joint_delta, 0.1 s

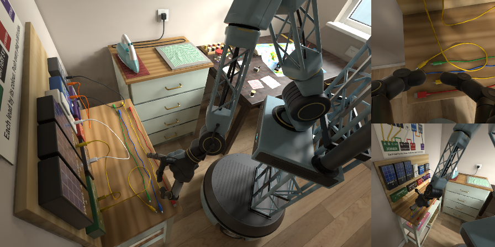R joints -19 34 35 136 -144 30 -124, 463 463 854, 43 44 -79, 64 -77 -8, 22, tips 0 -23 158, 30 125 156, 0 21 160, -30 125 157. Torso joints 447. Base. Camera 335 702 1519, 18 -64 -75, -92 -37 10

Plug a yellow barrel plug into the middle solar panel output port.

R533497513487527419529500t500500500i500500500m500500500r500501500 B500500500
